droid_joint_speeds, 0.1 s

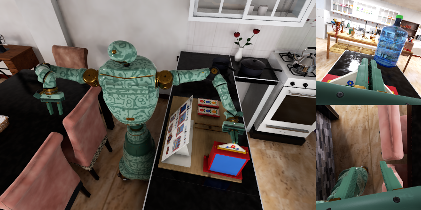R joints 55 99 -22 136 -114 112 5, 310 -381 365, 33 0 -94, 0 -100 0, 46. L joints 63 106 -96 88 -110 -53 -130, 408 629 299, 99 -16 2, -16 -99 0, 4. Torso joints 445. Base. Camera 980 252 1071, -73 -5 -68, -6 100 -1

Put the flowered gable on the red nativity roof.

[0.02, 0.02, -0.02, 0.00, 0.02, -0.02, 0.00, 0.59, 0.00, 0.01, 0.00, 0.01, 0.00, 0.00, -0.01, 0.84, 0.000, 0.000, 0.000, 0.00]
